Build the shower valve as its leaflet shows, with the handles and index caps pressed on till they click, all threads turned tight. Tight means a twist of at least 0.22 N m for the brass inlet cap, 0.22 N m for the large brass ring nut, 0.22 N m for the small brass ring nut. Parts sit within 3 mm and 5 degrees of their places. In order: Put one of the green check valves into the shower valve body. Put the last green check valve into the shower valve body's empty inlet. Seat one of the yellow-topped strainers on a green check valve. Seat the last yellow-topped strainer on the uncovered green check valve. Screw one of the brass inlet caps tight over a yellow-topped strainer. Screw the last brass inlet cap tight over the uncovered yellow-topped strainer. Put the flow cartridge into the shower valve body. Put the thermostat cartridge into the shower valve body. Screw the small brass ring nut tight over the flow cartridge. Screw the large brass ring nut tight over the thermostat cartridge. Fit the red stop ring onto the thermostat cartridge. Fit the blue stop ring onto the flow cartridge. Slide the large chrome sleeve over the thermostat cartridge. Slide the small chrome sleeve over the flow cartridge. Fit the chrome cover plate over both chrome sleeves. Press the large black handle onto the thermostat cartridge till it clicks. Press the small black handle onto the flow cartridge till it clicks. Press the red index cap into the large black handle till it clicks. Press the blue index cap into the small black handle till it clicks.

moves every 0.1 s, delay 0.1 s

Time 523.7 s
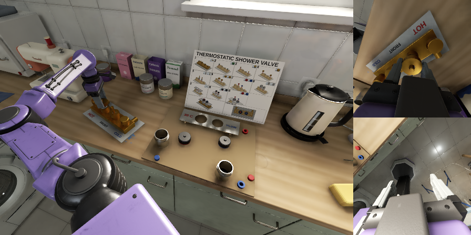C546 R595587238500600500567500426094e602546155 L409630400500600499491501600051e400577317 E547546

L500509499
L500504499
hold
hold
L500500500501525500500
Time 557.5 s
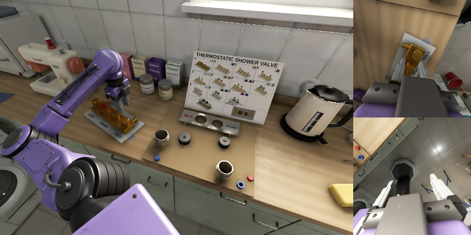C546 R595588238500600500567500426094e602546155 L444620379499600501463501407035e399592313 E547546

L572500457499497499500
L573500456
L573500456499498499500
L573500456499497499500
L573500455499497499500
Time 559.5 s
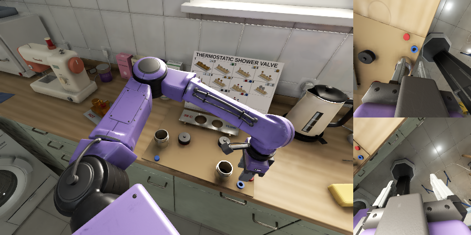C546 R595588238500600500567500426094e602546156 L556630308499600500477500403035e482560347 E547546

L506530497
L502517500
hold
hold
L501500500500500500500
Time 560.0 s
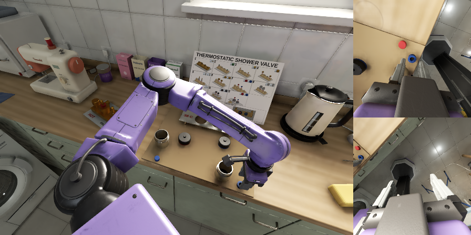C546 R595588238500600500568500426094e602546155 L559640307500600500478500402035e487566347 E547546

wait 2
L500500500
L500501500
L500502500
L500508500
L500516500
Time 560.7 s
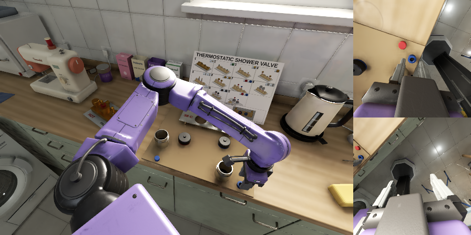C546 R595588238500600500567500426094e602546155 L559640307500600500478500402035e487567347 E547546

L499521500
L499521500e503513500
L499516500
L500509500
hold
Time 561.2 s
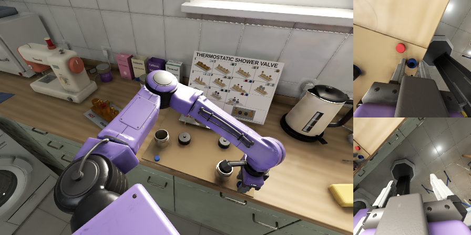C546 R595588238500600500568500426094e602546155 L559647307500600500478500402035e488570347 E547546

L500501500
hold
hold
L500500500500500500479
hold
hold
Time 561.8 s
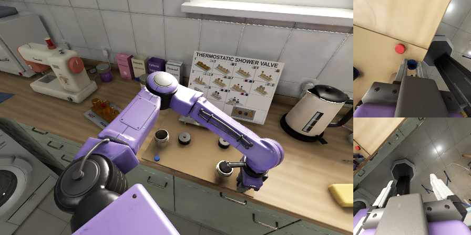C546 R595588238500600500568500426094e602546155 L559648307500600500478500402025e488571347 E547546

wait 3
L500489500
L500477500
L499458501e493479500
L495446503e488473500
L487437508e477470502
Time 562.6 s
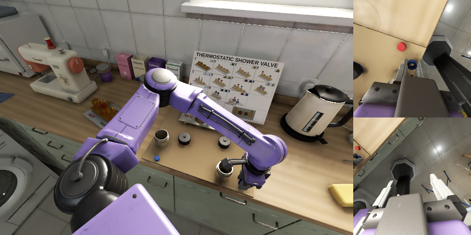C546 R595588238500600500567500426094e602546155 L559642307500600500478500402025e487567346 E547546

L476437515e465471504
L461450526e449480507
L447466535e435491508
L436483541e423505507
L431493545e417515502
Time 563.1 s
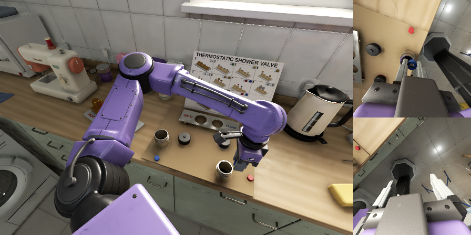C546 R595588238500600500568501426094e602546156 L548619315501600500478500402025e471557349 E547546

L428498546e415521494
L427500546e415528486
L426500546
L425501546
L424501546
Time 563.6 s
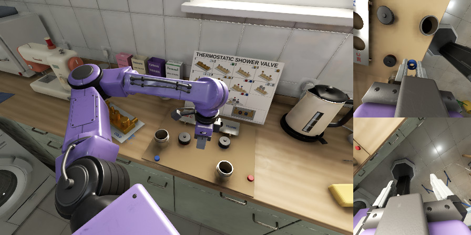C546 R595588238500600500567501426094e602546155 L519617334501600500478500402025e435567346 E547546

L423501546
L423501545
L423501544
L423501544
L423501544
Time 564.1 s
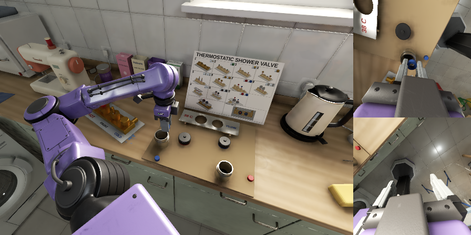C546 R595588238500600500568501426094e602546155 L487617353501600500478500402025e409582329 E547546

L423501543
L423501542
L423500542
L424500541
L426500540e496504491
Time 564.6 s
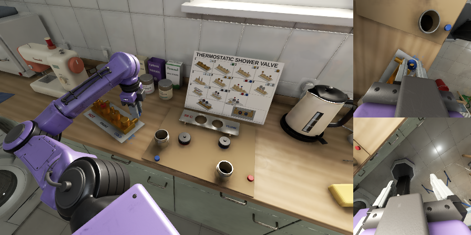C546 R595588238500600500567500426094e602546155 L456618371501600500478500402025e400590315 E547546

L431501537e497501494
L441501531e498496498
L454502524e499497499
L471506515
L484510508
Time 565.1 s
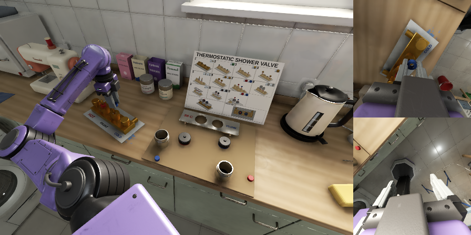C546 R595588238500600500567500426094e602546155 L429618385501600500478500402025e399591312 E547546

L493509503
hold
L499502501
hold
L500500500
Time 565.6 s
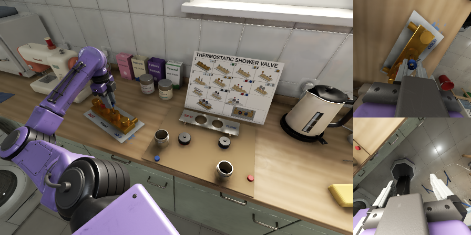C546 R595588238500600500567500426094e602546155 L425621388500600500478500402025e399592312 E547546

hold
L500500500
L500502500
L500505500
L500509500
L500511500
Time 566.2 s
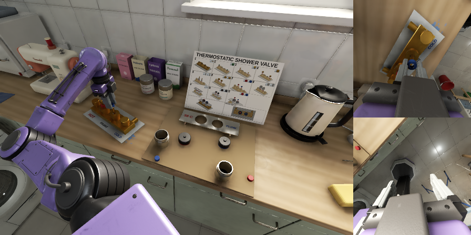C546 R595588238500600500567500426094e602546155 L425622388500600500478500402025e399592312 E547546

L500513500
L500513500
L499513500
L499512499
L500512500
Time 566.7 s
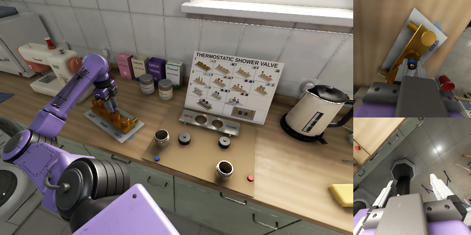C546 R595588238500600500568500426094e602546155 L425627388500600500478500402025e399594311 E547546

L500512500
L500513500
L500510500
hold
L500502500
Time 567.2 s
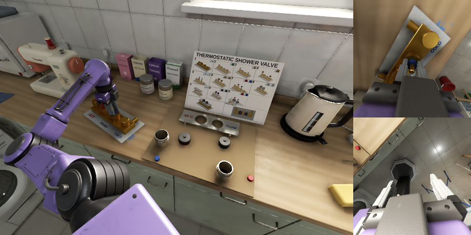C546 R595588238500600500567500426094e602546155 L425632388500600500478500402025e399597310 E547546

hold
hold
hold
L500500500500500500510
hold
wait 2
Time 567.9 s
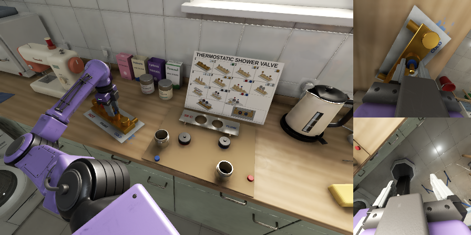C546 R595588238500600500567500426094e602546155 L425632388500600500478500402035e399597310 E547546

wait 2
L500491500
L500481500
L500469500e500489507
L501465499
L504472498
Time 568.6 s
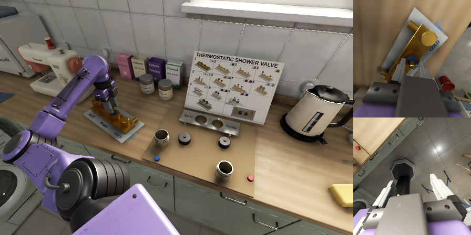C546 R595588238500600500568500426094e602546155 L425626388500600500478500402035e399595311 E547546

L509484495500500500535
L519494489
L531498483
L546499475
L557500469
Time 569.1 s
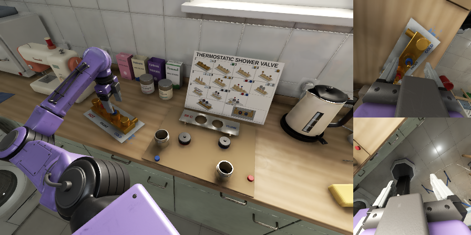C546 R595588238500600500567500426094e603546155 L432620384500600501478500402070e399591311 E547546

L565500464
L569500462
L570500461e508491517
L570500462e510488522
L567500463e514488526
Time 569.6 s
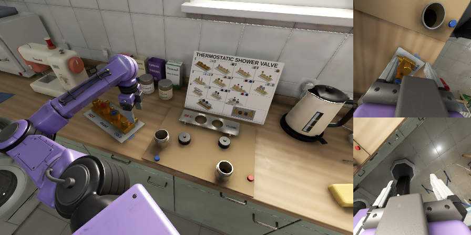C546 R595588238500600500567500426094e602546155 L459620369499600501478501402070e399587314 E547546

L563503465
L552510471
L540518478
L525521486
L513519493
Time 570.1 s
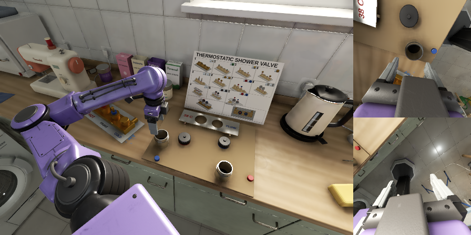C546 R595588238500600500567500426094e602546155 L482624357499600500478500402070e405582324 E547546

L505512497
L501506499
hold
hold
hold
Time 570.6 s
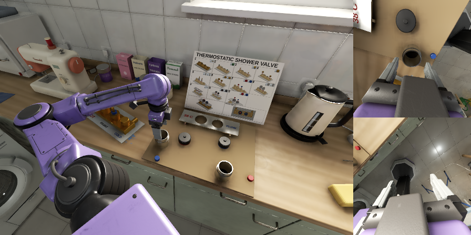C546 R595588238500600500567500426094e602546155 L484628355500600500478500402070e406582325 E547546

L501502501
L501505501
L501513501
L500522500
L500525500
L499524500
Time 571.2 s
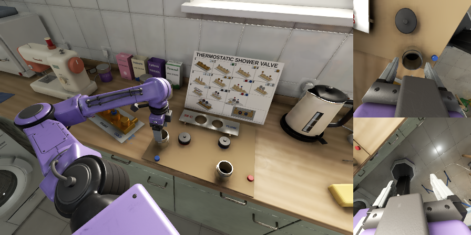C546 R595588238500600500567500426094e602546155 L484633355500600500478500402070e406583325 E547546

L499515500
hold
L500502500
hold
hold
hold
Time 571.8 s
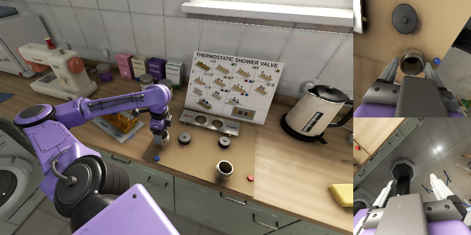C546 R595588238500600500567500426094e602546155 L484638356500600500478500402070e406583325 E547546

L500500500500500500477
hold
hold
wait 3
L500490500
L499478500
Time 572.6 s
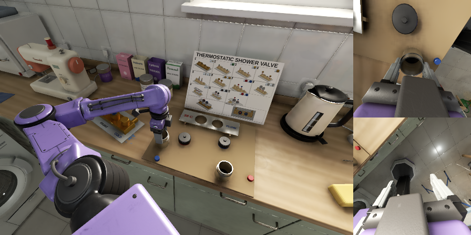C546 R595588238500600500568500426094e602546155 L484638356500600500478500402058e406583325 E547546

L495460503
L489447506
L476438514
L463437522
L448449531
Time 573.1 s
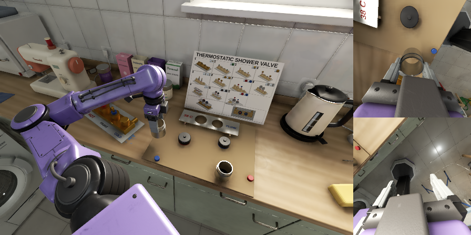C546 R595588238500600500567500426094e602546155 L479619358500600500478501402058e405583324 E547546

L437464537
L430481541
L427492542
L426498542e491502485
L427499542e495498492
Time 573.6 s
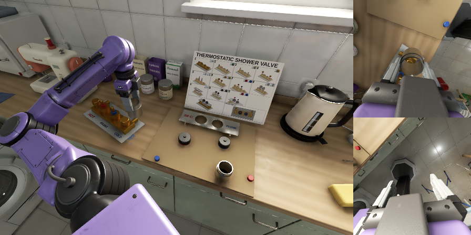C546 R595588238500600500567500426094e602546155 L453607374501600500478500402058e401584318 E547546

L426500542e497494496
L427500542e501495503
L429500541
L433500539
L444501532
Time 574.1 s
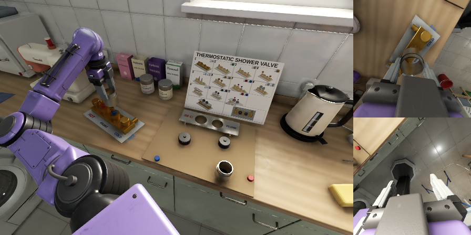C546 R595588238500600500568500426094e602546155 L423607392501600499478500402058e400582317 E547546

L456503525
L472506515
L485509508
L494508503
L498505501
